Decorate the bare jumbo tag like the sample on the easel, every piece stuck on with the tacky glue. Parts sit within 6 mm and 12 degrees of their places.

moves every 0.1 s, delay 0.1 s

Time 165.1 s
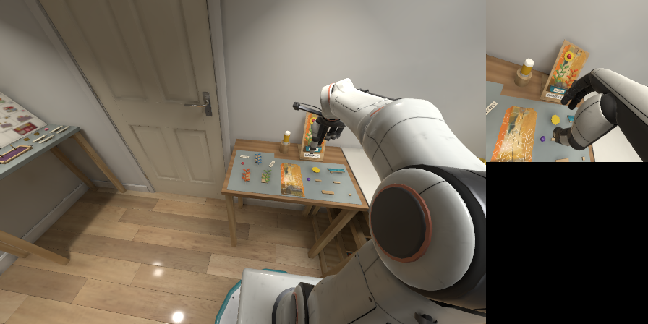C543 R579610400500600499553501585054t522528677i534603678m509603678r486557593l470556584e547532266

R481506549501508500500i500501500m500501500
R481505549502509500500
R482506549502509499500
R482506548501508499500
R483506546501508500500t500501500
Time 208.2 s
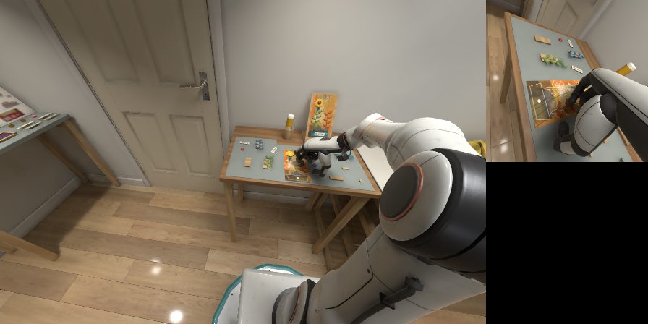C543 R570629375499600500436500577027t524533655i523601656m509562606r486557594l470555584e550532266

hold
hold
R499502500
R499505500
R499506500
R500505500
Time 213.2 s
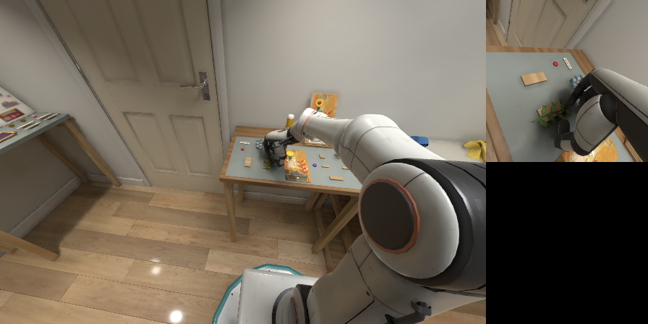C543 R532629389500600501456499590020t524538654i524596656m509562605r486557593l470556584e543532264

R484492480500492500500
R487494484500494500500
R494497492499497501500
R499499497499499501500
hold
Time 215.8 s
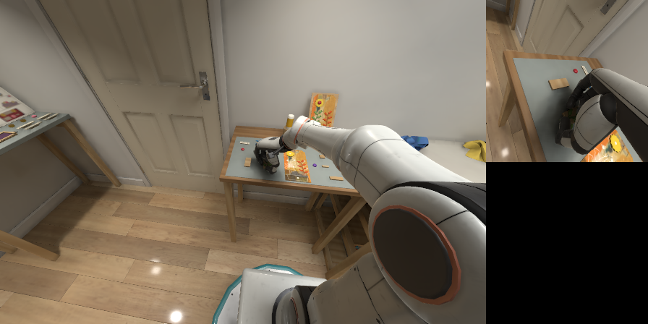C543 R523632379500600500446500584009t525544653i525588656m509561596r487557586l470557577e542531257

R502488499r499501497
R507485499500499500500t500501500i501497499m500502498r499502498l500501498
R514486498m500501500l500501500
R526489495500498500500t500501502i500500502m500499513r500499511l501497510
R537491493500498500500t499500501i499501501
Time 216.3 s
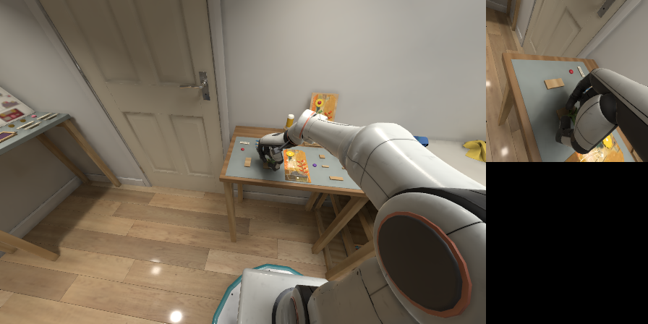C543 R527626379500600500445500584006t525546653i526584655m509563593r486559583l469558575e542531256

R543497492500498500500t500503500i500498500m500500507r500499506l501499505
R544504492499497500500t500501500i499500500m499501502r500500502l500500502
R535508494t500503499i500498499m499500500r500501500l500501500
R523507496499499500500t500501501i500500501m500500502r500500501l500500501
R512504498t500501500i500499500m500500501
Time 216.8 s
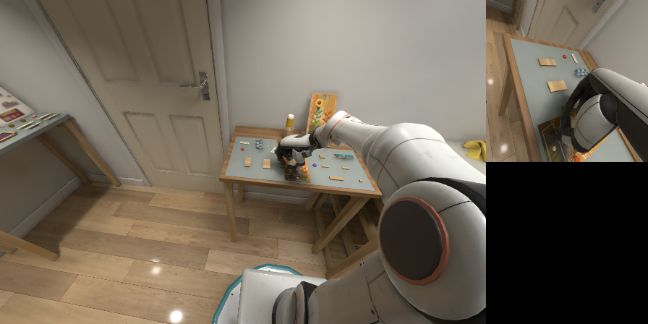C543 R547627376499600501442499581003t525548654i525584656m509562604r486558593l470556584e543531257

Rt500503499i500497499m500500496r500500496l501500497
Rt499500500i499500500m500500501r500500501l501500500
Rt500500501i500501501r500500502
Rt500499501i500502501l500500502
hold
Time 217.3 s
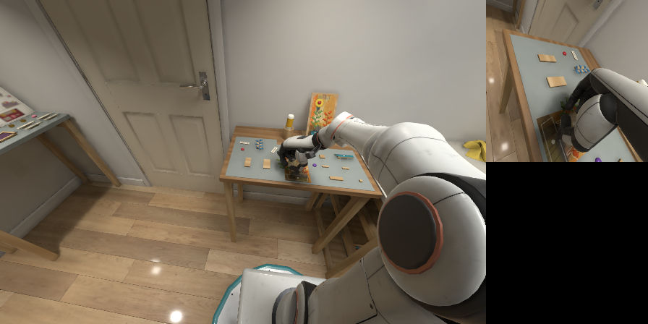C543 R549628375500600500441500581002t524549655i525585657m509561606r486557594l470555584e544531258

Rt500498500i500501500m500501500
R500499500500501500500t500493500i499506500
R499499501500503500500t499487501i498512499
R498499503500505500500t499484502i498515501
R497499505500508500500t497486507i498512506
R496499507500511500500t498493505i498508507
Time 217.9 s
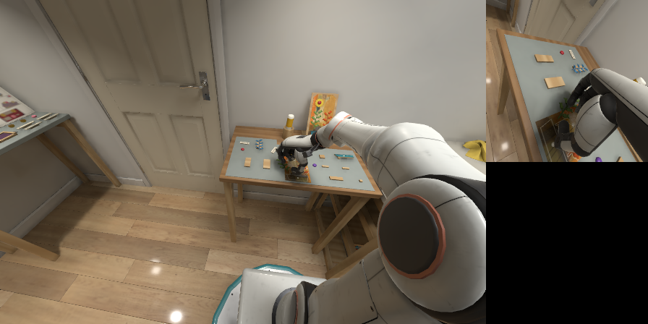C543 R548628376500600500446500584026t523534657i523599658m509562606r486557594l470555585e544531257

R496498508500513499500t498496504
R495498509500514499500
R495498509500515499500
R495498509500515499500
R494498509500514500500t501500500
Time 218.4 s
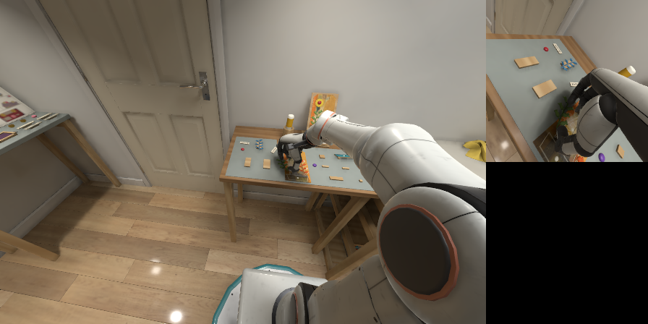C543 R546627381500600498467502594035t521528662i522605664m509562606r486557594l470555585e543531256

R495498508500512500500
R496498507501510499500
R497498505501508499500
R499499503500505500500
R500499501500502500500
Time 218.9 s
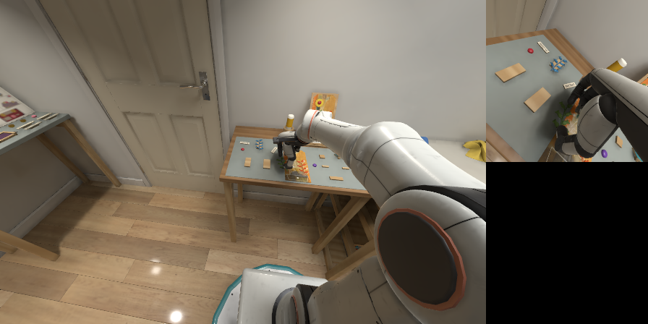C543 R544627385500600498488502599035t522528662i522605664m509562606r486557594l470555585e543531256

hold
hold
hold
R498504500501500500500
R496508500
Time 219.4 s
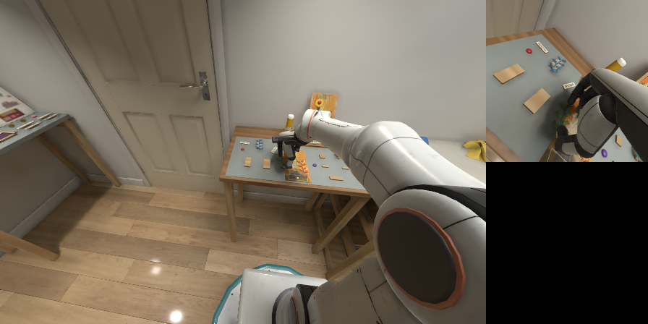C543 R543627385500600498490502599035t522528662i522605664m509562606r486557594l470555585e542531256

R496509500
R499507499
R500506499
R501504499
hold
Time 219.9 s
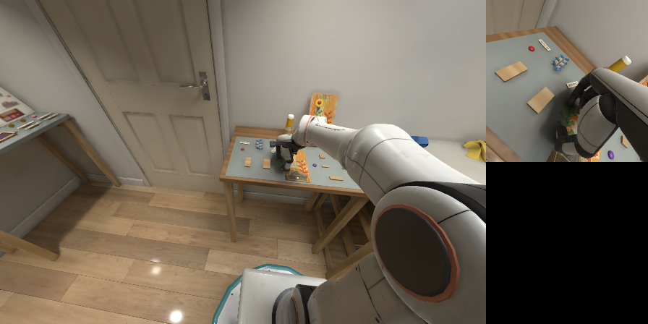C543 R542631386501600499490501599034t522528662i522604663m509562606r486557594l470555585e543531257

R500502499
R500502499500501500500i500501501
hold
hold
R501500499499499500500i499502501
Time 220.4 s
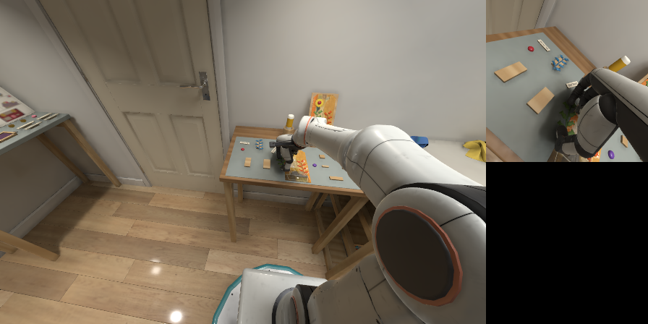C543 R542631386500600499491501600034t522528662i522604663m509562606r486557594l470555585e543531257

R502498498
R503499498499497500500
R504499499499496500500
R505500499500499500500
R505500499500504500500
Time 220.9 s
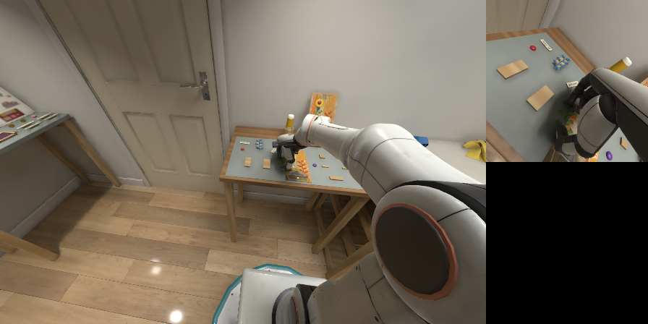C543 R543630385501600498486502599035t522528662i521606664m509562606r486557594l470555585e543531257

R505500498500506500500
R504499499501506500500i500500499
R504499499501506500500i500499499
R504499499501506500500
hold
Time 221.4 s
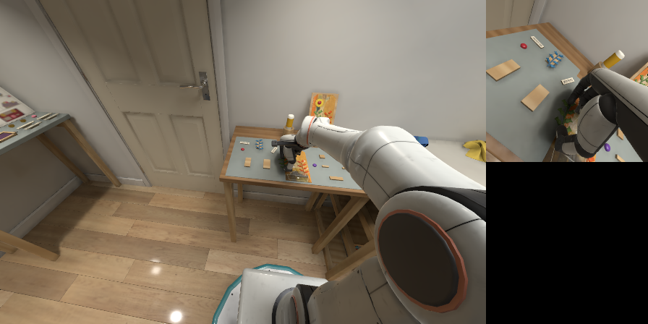C543 R545630385500600499496501600035t522528662i522606664m509562606r486557594l470555585e542531256

Rt499499500
hold
hold
hold
hold
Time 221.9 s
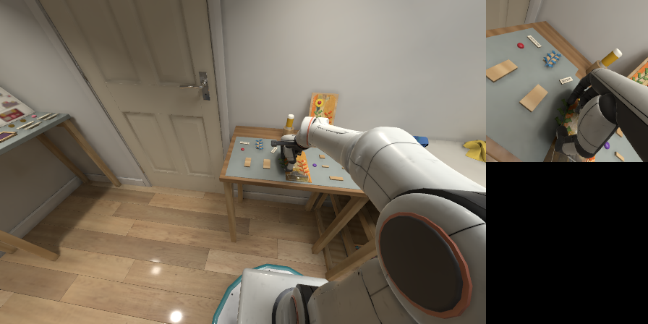C543 R546630385500600500499500600035t521527662i522605663m509562606r486557594l470555585e542531255

hold
hold
hold
R503500498501503500500
R506500497501506499500
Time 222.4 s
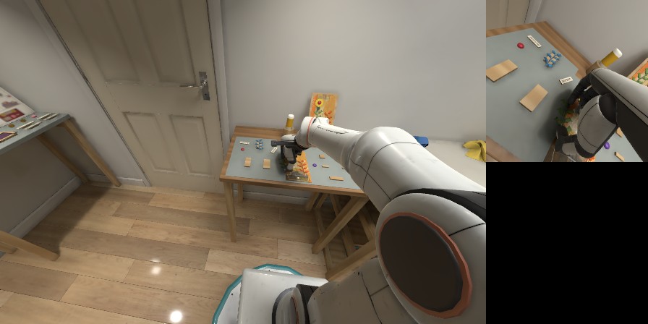C543 R546630385500600500500500600035t521527662i522605663m509562606r486557594l470555585e542531255

R506500497501508500500
R506500498500508500500
R506500497500508500500i500500501
R506500497500508499500t500500501
R504500498500505499500
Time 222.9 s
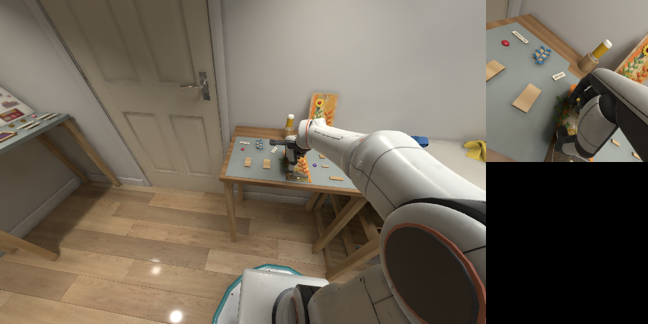C543 R549630384500600501514499599035t522528662i522605664m509562606r486557594l470555585e542531253

hold
hold
hold
R500497499
R499495500501498500500
R495494502500491501500
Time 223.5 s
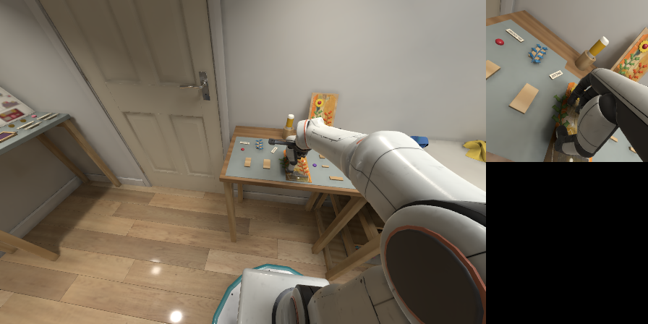C543 R550630383501600500517500598035t522528663i522605664m509562606r486557594l470555585e542531253

R491496503498483501500
R489499504498480500500
R490501505498481500500
R494504503497488501500
R498505502495495501500
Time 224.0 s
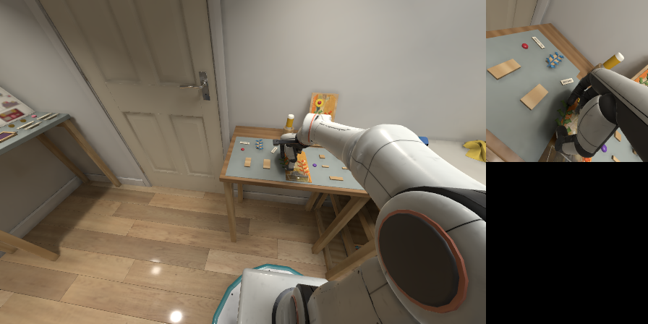C543 R546629385502600498490502599035t522527663i522605664m509562606r486557594l470555585e543531256

R500505501494499500500
R500504500495500499500
R500504499i500501500
hold
Ri500502501
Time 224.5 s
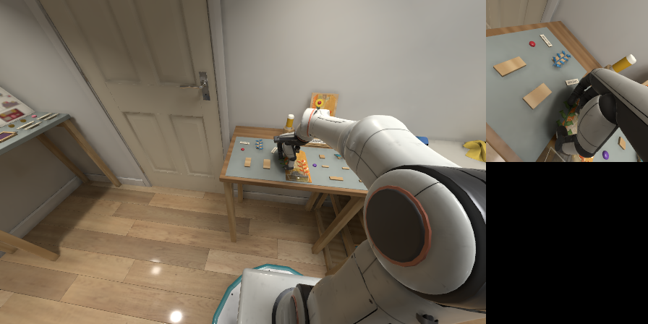C543 R545630386502600491486509599034t522527663i522604663m509562606r486557594l470555585e543531262

hold
hold
R500503498502499501500i499502502
R501502498504498501500
R503501498503499501500i499503502
R504502498501500500500
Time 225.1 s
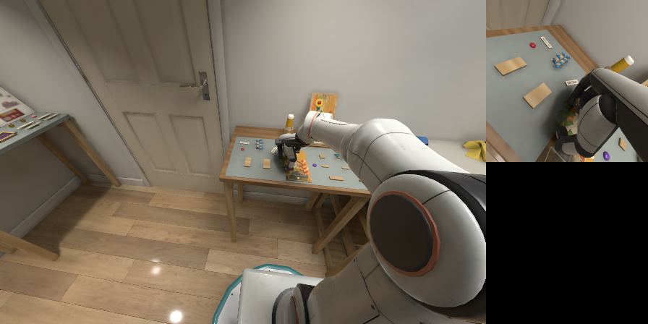C543 R545630386501600495484506599034t521527663i522604664m509562606r486557594l470555585e543531260

R505502499500502500500i499503501
R504501499500504500500
R504501498501506500500
R504501498501507500500
R504501498501506500500
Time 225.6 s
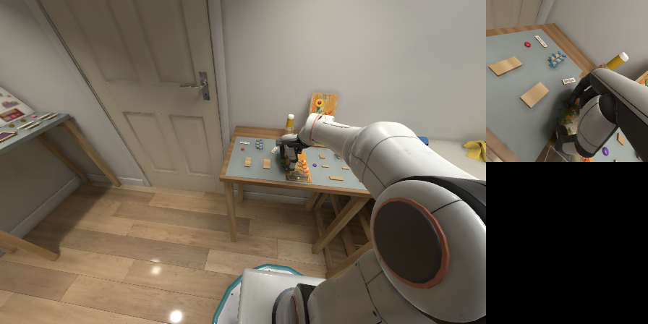C543 R547630385500600497490503599035t521528663i521606664m509562606r486557594l470555585e543531258

R504500498501506499500t500500499i500501500
hold
hold
R500500500500500500500i500499500
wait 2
R500500498
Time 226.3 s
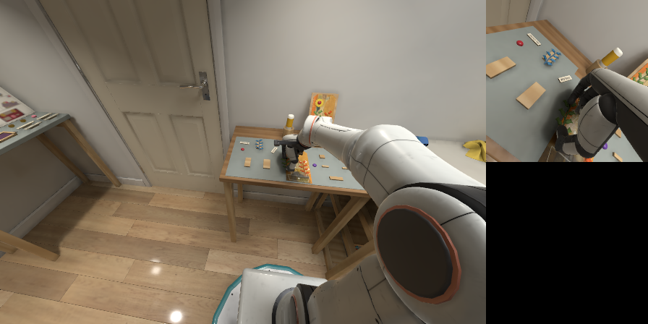C543 R548630385500600498497502600035t522528662i521606664m509562606r486557594l470555585e543531256

R499501496499500500500i500499499
R498501494
R498501493499500500500
R499500493t500499501i500498500
R499500494
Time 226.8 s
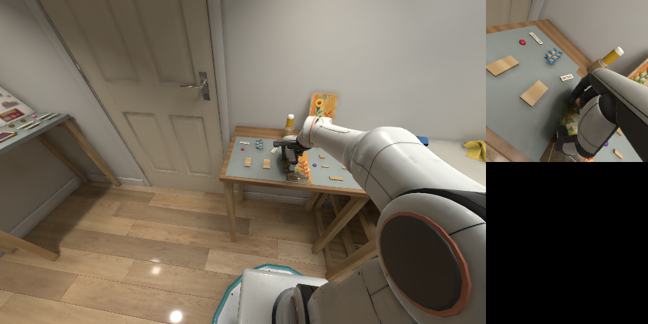C543 R547631383501600497497503600035t521528662i522606663m509562606r486557594l470555585e542531255

R500501496t501499501
R500501498
hold
Rt501498501
Rt501498501
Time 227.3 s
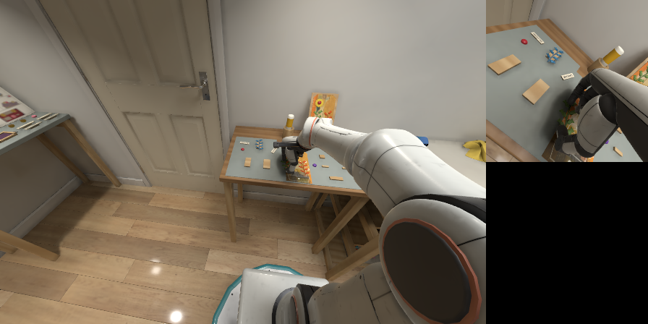C543 R547631382501600497497503600034t522529662i522605664m509562606r486557594l470555585e542531254

R501500499502498500500
R502499499504496500500t501497501i500500501
R504500499i500501500
R505500499
R504501500501502500500t499498500
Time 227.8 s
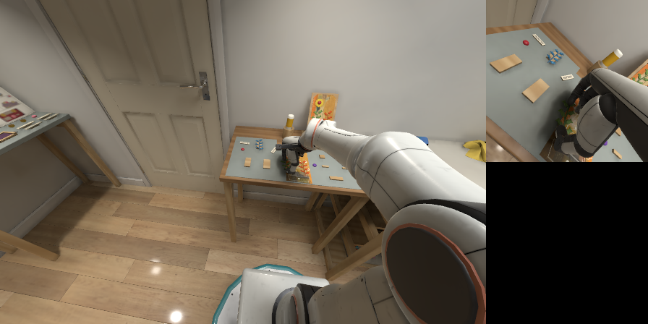C543 R548630382501600500493500600035t523528663i522605664m509562606r486557594l470555585e542531252

R503501500501504500500t498498500
R502501500t498499500
hold
hold
Rt499500500
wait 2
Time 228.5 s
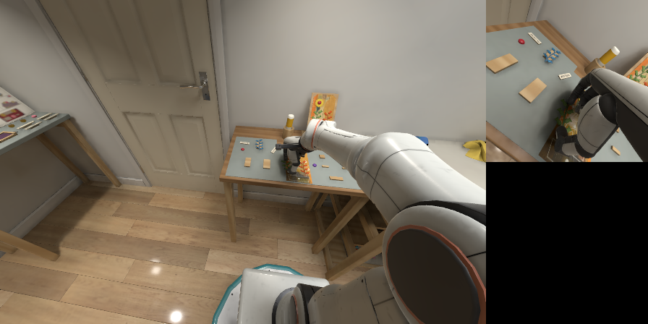C543 R549630382501600501497499600036t522527662i522605664m509562606r486557594l470555585e542531252

R500493500t499500501
R498485502500498500500
R491482506500492500500t500501500
R486486508500487500500
R486490508500487501500
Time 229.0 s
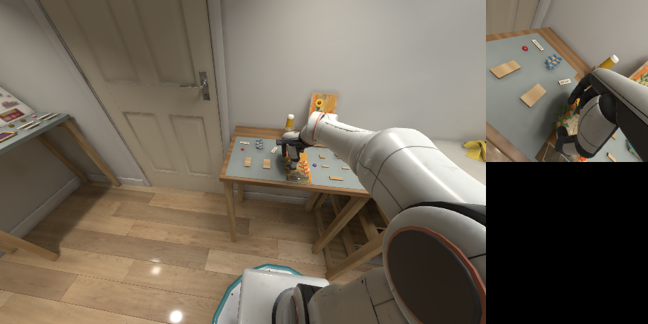C543 R546625383501600501489500599035t521527663i522605664m509562606r486557594l470555585e542531252

R489492507500490501500
R494495504500494501500
hold
hold
hold
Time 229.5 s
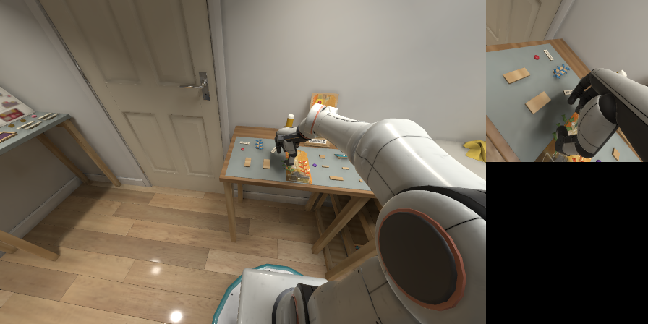C543 R542622386500600500476500597035t521527663i522605664m509562606r486557594l470555585e543531256

hold
Rt507503501i500505502m500500501
Rt540521502i500524505m499499521r500499507l500500502
Rt567547489i503558500m496541564r497513549l499501523
Rt566571468i510578481m496616560r492573575l489531557
Rt531582451i514560475m499641514r489635539l475592549
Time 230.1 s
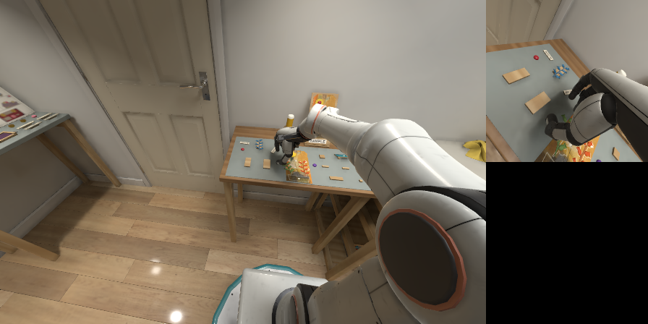C543 R542622386500600500477500597032t566549664i522638669m507567640r486556613l469554593e543531255

Rt486574451i512528482m501598476r493619495l474611507
Rt477544471i507512488m501537477r499561474l482574479
Rt489514491i501501499m500507494l495520487
Rt498490509i491471524m500470519r501490507l497502498
Rt492469519i486422541m500403522r503435524l504471517
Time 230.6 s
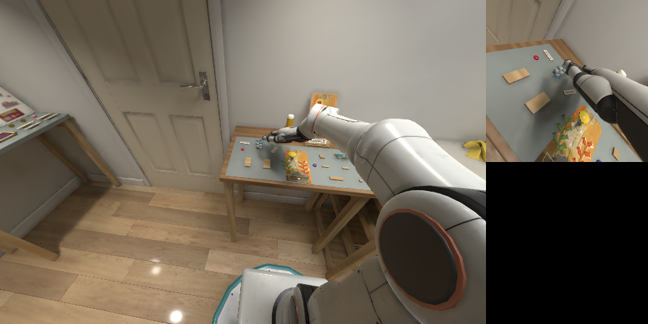C543 R542622386500600500477500597038t584646605i537700642m506710652r476697647l441667628e543531255

Rt476451517i490389529m502365473r507377494l516420514
Rt459441502i497412508m503399433r509385440l526396470
Rt461451491i501456497m503460439r507440432l520428440
Rt475470492i500487497l513477450
Rt487487496m500499493r500498490
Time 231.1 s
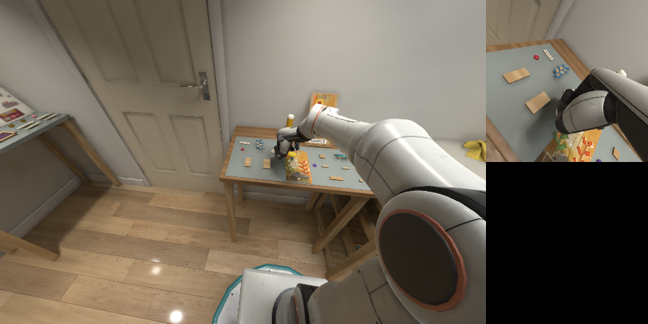C543 R542622386500600500477500597000t544577620i524578680m508563613r486557609l465556605e543531255

Rt495497497i500494498r500500492l501501495
R501502497t498498498i500496499
R503505493499501500500t498499498
R503507493l500500499
R502509496
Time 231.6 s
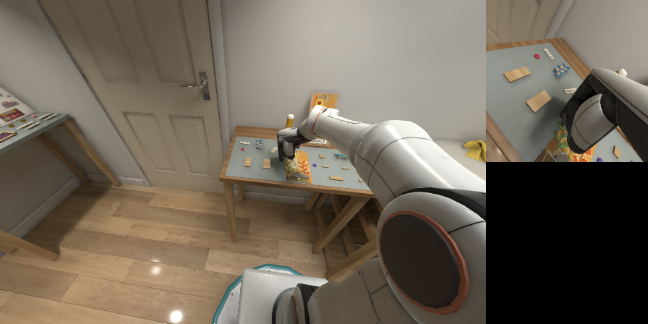C543 R543623384500600500477500597000t531563614i524568677m508562606r486557594l468555585e542531255

R501509498
R500508499
R500505499
hold
hold
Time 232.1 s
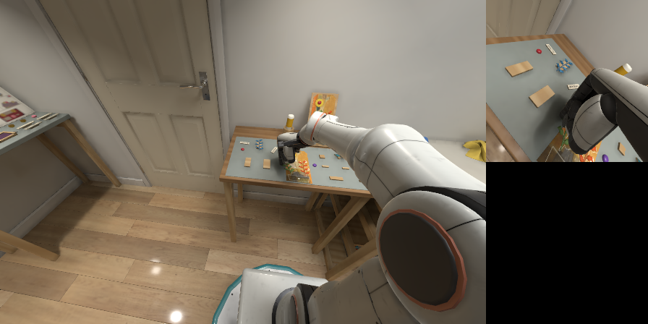C543 R543628384500600500478500597000t530563614i524568677m508562606r486557594l468555585e543531255

R501500503
R502499506
R505499506
R507499504
R507499502
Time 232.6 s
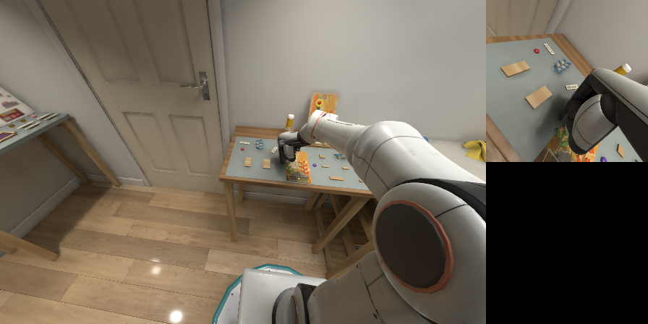C543 R545628386500600499478501597000t530563614i524568677m508562606r486557594l468555585e543531257

R505499501
R505499500
R505499500
hold
hold
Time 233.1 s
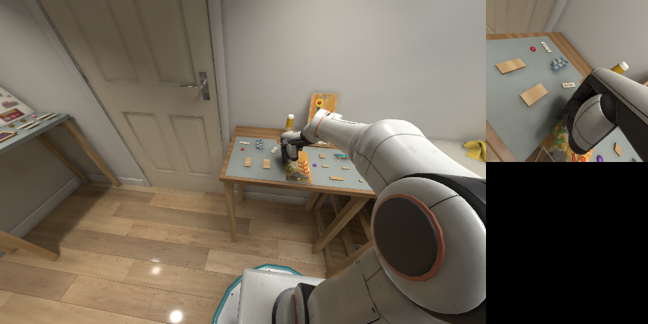C543 R547627386500600500478500597000t530563614i524568677m508562606r486557594l468555585e543531259

hold
R502499500
R504499500
R505499500
R504499500
hold
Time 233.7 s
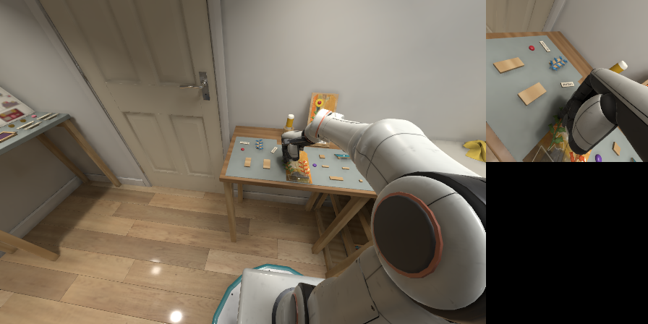C543 R548627387500600500478500597000t530563614i524568677m508562606r486557594l468555585e543531259

hold
hold
R499500497
R498500495
R501501495
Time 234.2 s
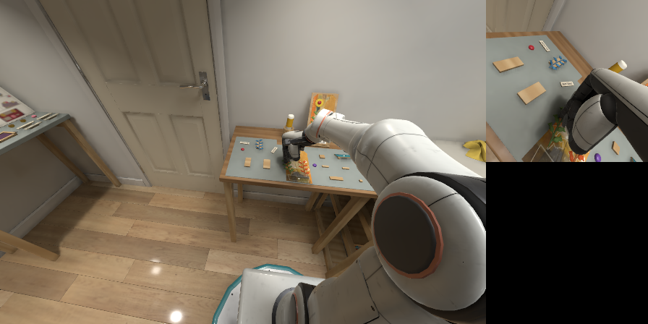C543 R549627386500600500478500597000t530563614i524568677m508562606r486557594l468555585e543531259

R504501497i500499500
R506500498
R506501499
R505500499
R504500499500500499500i500502501
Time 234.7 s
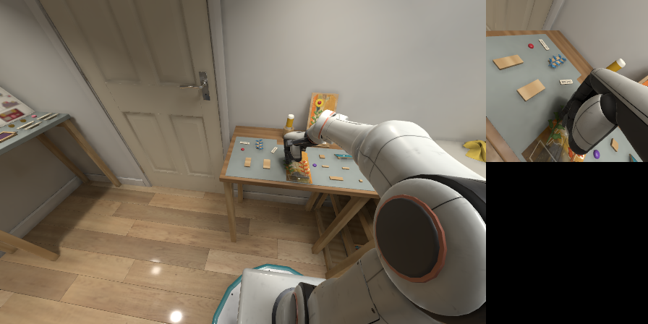C543 R551627385500600500478500597000t529563614i525566676m508562606r486557594l468555585e543531258

hold
R501501499i499503501
hold
Ri499503501
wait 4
R500500499i499503501
hold
R502500500
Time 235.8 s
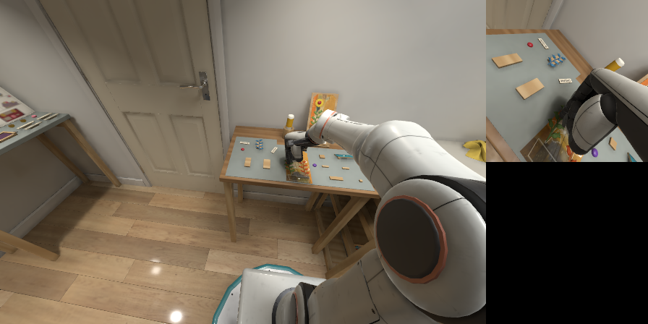C543 R551627385501600500478500597000t529563614i524568677m508562606r486557594l468555585e543531258

R503500500
R504500499
R504500498
Ri500501500
hold
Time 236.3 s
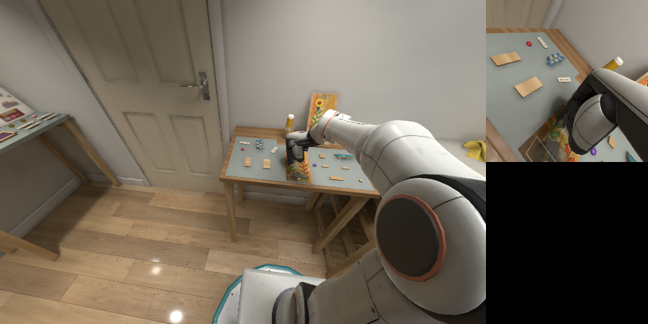C543 R553627385501600500478500597000t529563614i524570677m508562606r486557594l468555585e543531258

Ri500499500
hold
R500500499500501500500i499502501
R501500499500503500500i500498500
R502500499500506500500
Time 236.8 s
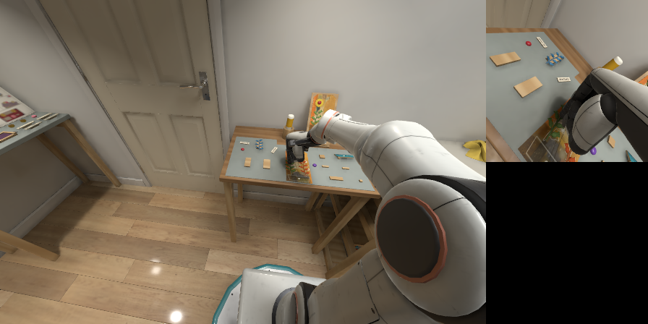C543 R553627385501600500479500598000t529563614i524570677m508562606r486557594l468555585e543531258

R503500499500508500500
R503500498500508500500i500501500
R503500498500508500500i500502501
R503499498500508500500i499503501
R503500498500508499500i499502501
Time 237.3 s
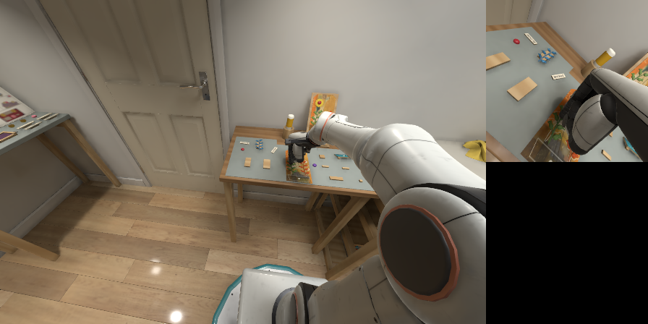C543 R554627384500600500493500600000t529563614i525568677m508562606r486557594l468555585e543531256

R502500499500507499500i500499499
R501499499500504500500
hold
hold
Ri500502501
hold
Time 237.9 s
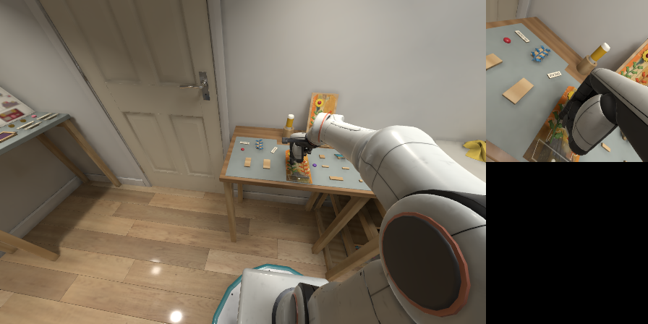C543 R555627384500600499501501600000t529562614i525565676m508562606r486557594l468555585e543531254

R502500500
R503499499i499502501
R502495496
R501491491
R503492481
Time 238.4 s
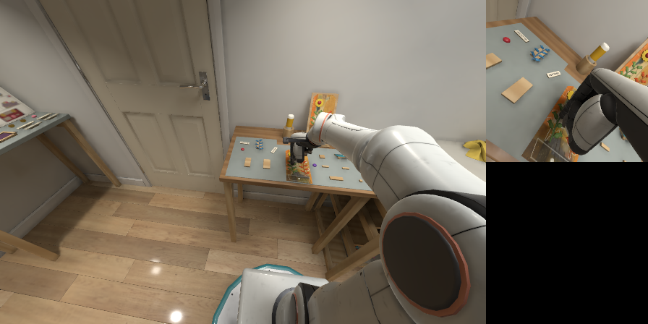C543 R556626383500600499501501600000t529562614i524568677m508562606r486557594l468555585e542531254

R505496473
R505500470
R504502473
R503506483
R501508493
